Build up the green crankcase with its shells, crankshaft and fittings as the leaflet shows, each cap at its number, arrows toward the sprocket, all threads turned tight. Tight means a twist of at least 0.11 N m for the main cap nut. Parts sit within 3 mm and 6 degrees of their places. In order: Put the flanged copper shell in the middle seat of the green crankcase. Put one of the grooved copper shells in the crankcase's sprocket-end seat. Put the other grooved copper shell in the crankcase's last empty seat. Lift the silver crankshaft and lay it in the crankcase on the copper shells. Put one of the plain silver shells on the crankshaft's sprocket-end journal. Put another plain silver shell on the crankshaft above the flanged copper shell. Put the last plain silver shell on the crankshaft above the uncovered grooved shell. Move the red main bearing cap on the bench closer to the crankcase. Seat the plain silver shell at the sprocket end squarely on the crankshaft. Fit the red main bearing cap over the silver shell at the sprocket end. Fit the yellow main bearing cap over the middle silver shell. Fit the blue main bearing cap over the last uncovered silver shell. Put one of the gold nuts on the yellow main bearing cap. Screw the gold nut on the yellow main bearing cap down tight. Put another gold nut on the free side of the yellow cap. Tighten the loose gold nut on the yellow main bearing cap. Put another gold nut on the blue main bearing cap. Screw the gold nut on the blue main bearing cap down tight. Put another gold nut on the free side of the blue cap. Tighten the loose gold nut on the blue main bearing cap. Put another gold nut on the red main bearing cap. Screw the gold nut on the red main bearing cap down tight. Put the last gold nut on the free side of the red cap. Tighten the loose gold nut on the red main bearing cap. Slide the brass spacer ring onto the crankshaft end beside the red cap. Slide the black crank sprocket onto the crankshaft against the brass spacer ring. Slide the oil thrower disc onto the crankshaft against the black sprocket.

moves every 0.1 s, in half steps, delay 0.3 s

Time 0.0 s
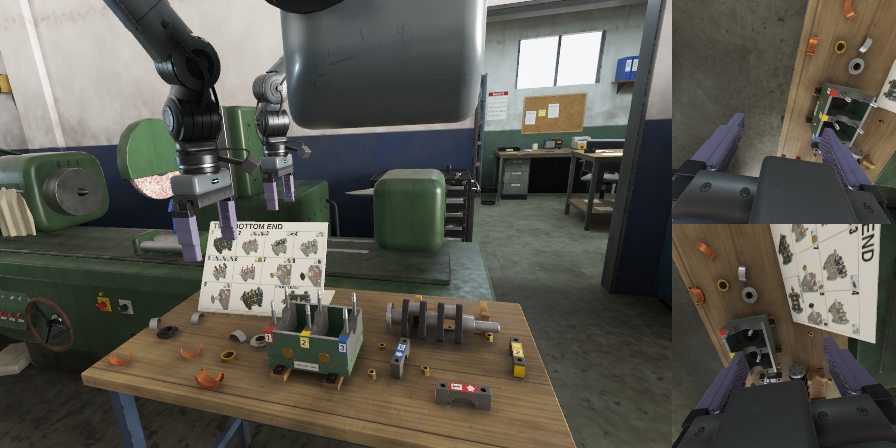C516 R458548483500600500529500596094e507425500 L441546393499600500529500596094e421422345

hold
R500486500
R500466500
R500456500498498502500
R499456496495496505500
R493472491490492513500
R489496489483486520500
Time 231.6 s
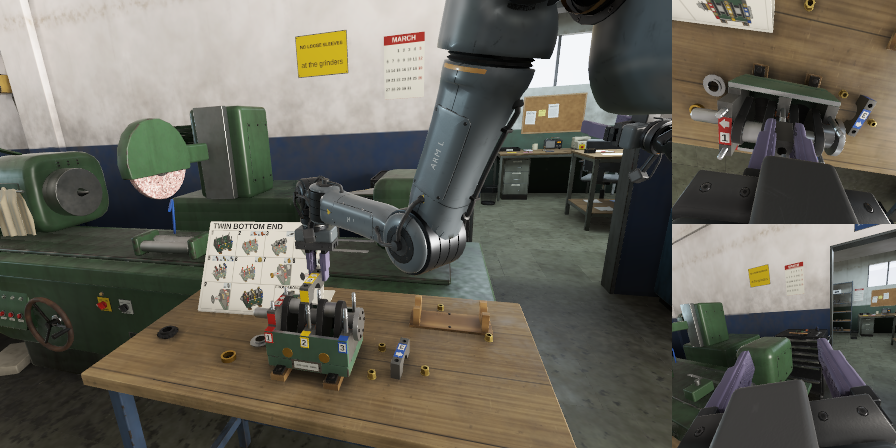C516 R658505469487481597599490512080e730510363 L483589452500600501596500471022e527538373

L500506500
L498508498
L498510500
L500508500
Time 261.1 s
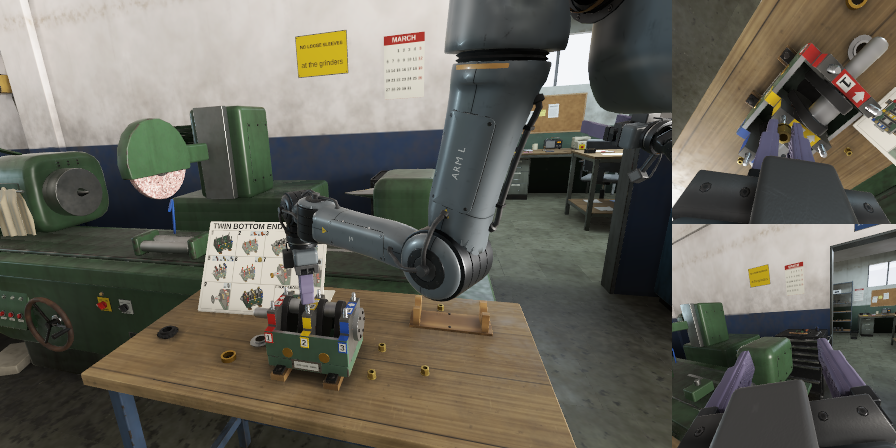C516 R658505469487481597599490512080e730510363 L477593431500600500478500597016e532542360

L500510500
L500512500
L500512500
L502512502
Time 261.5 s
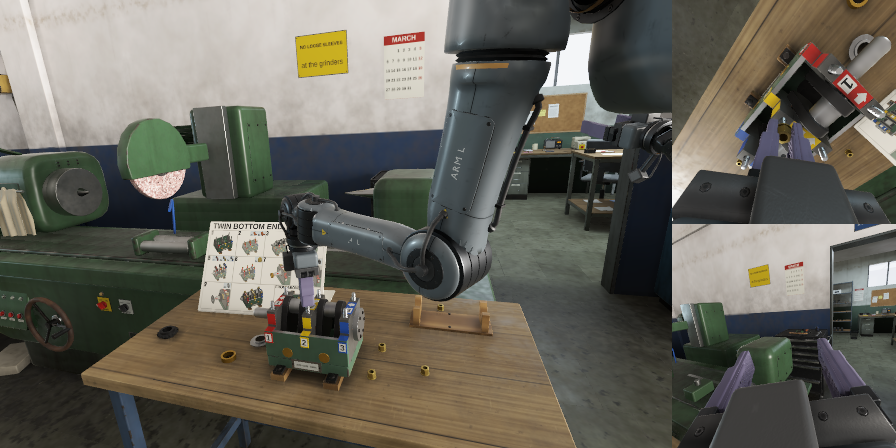C516 R658505469487481597599490512080e730510363 L477595431500600500478500598016e532542360

L502510502
hold
hold
hold
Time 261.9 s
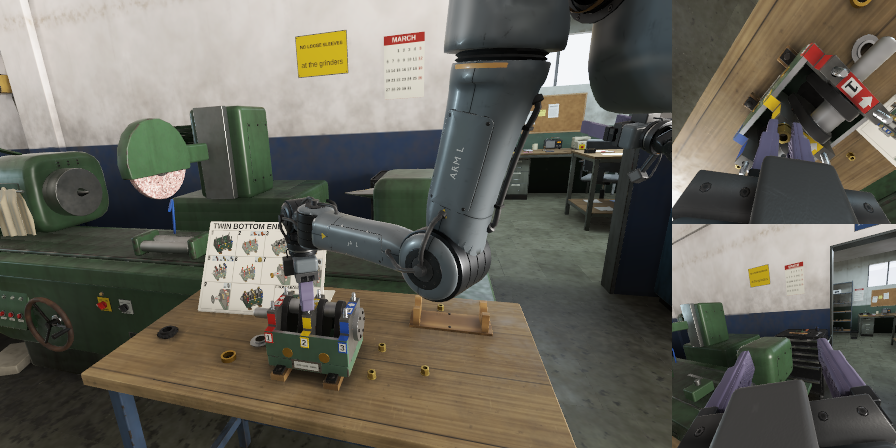C516 R658505469487481597599490512080e730510363 L476597431500600499478501597016e531542359

L502500502500546500500
L502500502500592498500
L502500502500606498500
L502500500500606498500
L502500500500608498500
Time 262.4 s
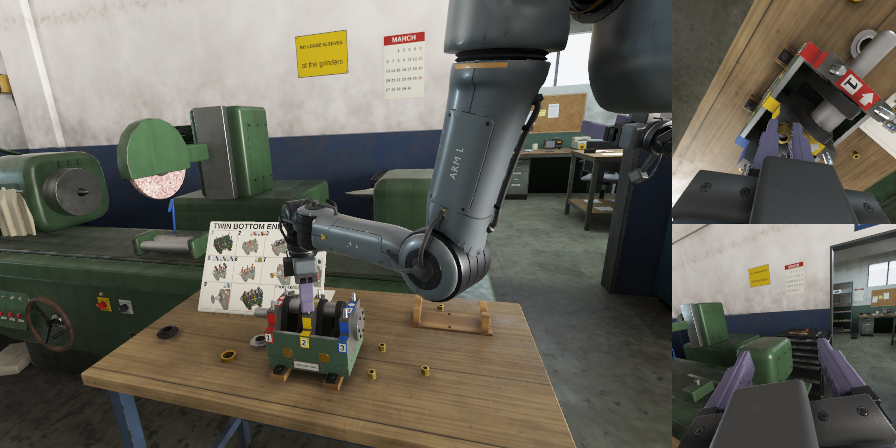C516 R658505469487481597599490512080e730510363 L476598431499600499492500600016e531542359

L502500500498606498500e487494521
L502500500498606500500
L502500500500606500500
L500502500500606498500
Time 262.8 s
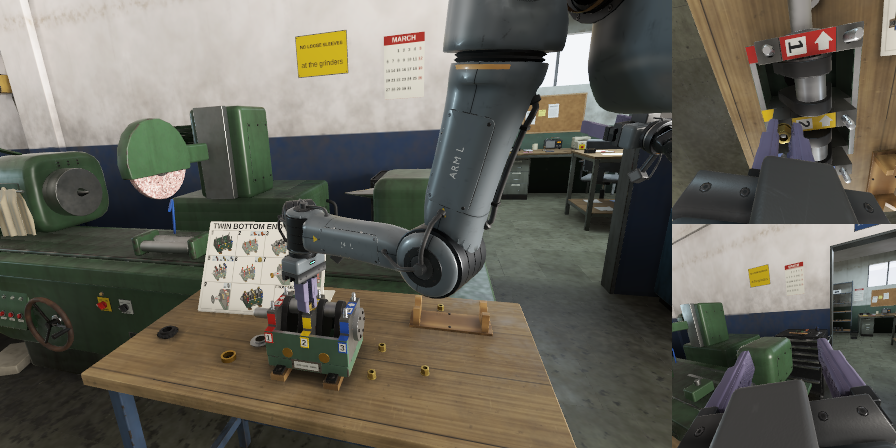C516 R658505469487481597599490512080e730509363 L477598431500600500575500566016e530541363

L500502500498608498500
L500500498498606500500e486496514
L498498498500606500500e497500504
L500500500500606498500e500500500
